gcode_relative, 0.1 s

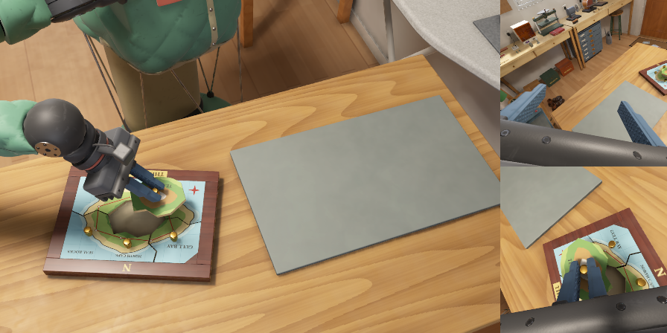R 564 -317 94, 38 47 -79, 70 -71 -9, 12. L 717 245 461, 58 -67 -46, -81 -42 -40, 110. Camera 1066 -466 913, -46 32 -83, 57 82 0

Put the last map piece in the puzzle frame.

T1 G91 G1 X-3.0 Y-11.9 Z-8.3 A0.1 B0.1 C2.0 S0.0
